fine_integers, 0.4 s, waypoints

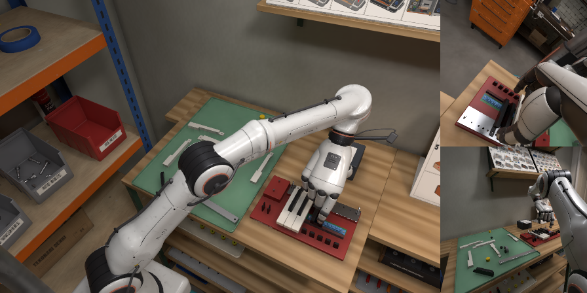R 512 -404 981, 6 0 -100, -100 7 -6, 65, tips 21 7 177, 21 126 178, 9 61 103, -14 58 89, -31 56 81. Base. Camera -86 -450 1801, 58 38 -71, 47 -88 -9
51229,-40355,98079,-21124,22661,-659,6499,2124,720,17683,2101,12565,17821,888,6131,10321,-1433,5798,8909,-3091,5639,8064,0,0,0

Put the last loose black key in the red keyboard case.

51121,-39732,98279,-21230,22575,-614,6568,2147,684,17681,2108,12516,17818,888,6185,10491,-1433,5802,9193,-3064,5637,8367,-9,-10,0
